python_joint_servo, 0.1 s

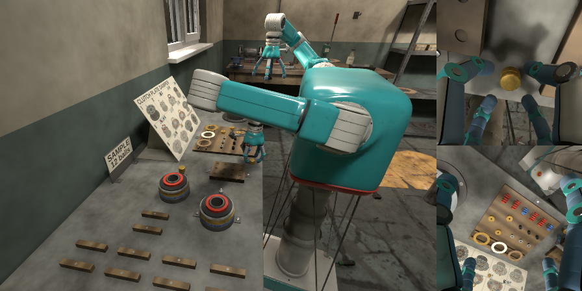R joints 91 87 -45 130 128 -107 -18, 280 -292 1152, 0 0 -100, 0 100 0, 126, tips 0 -72 123, 71 0 123, 0 71 123, -71 0 123. L joints 101 25 -96 122 -92 65 93, 269 25 880, -1 0 -100, 93 -38 -1, 45, tips 0 29 123, 30 0 123, 0 -29 123, -29 0 123. Torso joints 428. Camera 155 756 1366, 29 -81 -51, -94 -34 1
right.servo_j([1.592, 1.522, -0.784, 2.267, 2.234, -1.859, -0.306])
right.gripper.move(0.126)
right.move_thumb(0.000, -0.072, 0.123)
right.move_index(0.071, 0.000, 0.123)
right.move_middle(0.000, 0.071, 0.123)
right.move_ring(-0.071, 0.000, 0.123)
left.servo_j([1.757, 0.437, -1.679, 2.124, -1.602, 1.141, 1.628])
left.gripper.move(0.045)
left.move_thumb(0.000, 0.029, 0.123)
left.move_index(0.030, 0.000, 0.123)
left.move_middle(0.000, -0.029, 0.123)
left.move_ring(-0.029, 0.000, 0.123)
torso.move(0.428)

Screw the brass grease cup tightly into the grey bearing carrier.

left.servo_j([1.739, 0.418, -1.698, 2.112, -1.632, 1.131, 1.639])
left.gripper.move(0.039)
left.move_thumb(0.000, 0.024, 0.123)
left.move_index(0.026, 0.000, 0.123)
left.move_middle(0.000, -0.025, 0.123)
left.move_ring(-0.025, 0.000, 0.123)
